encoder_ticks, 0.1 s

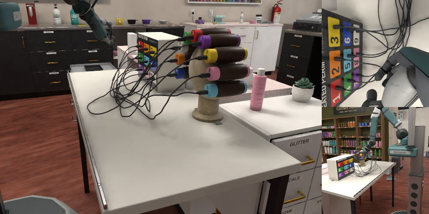R joints -21 31 140 -31 150, 503 173 240, 74 61 -28, 1 -43 -90, 11, tips 17 28 106, 18 65 108, 6 44 74. Torso joints 787. Camera 254 -1036 370, 34 87 -36, 93 -36 2
1811,2400,3645,1690,3751,11,17,28,106,18,65,108,6,44,74,787

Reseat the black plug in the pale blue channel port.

1829,2429,3643,1634,3789,11,17,28,106,17,66,108,6,44,75,787
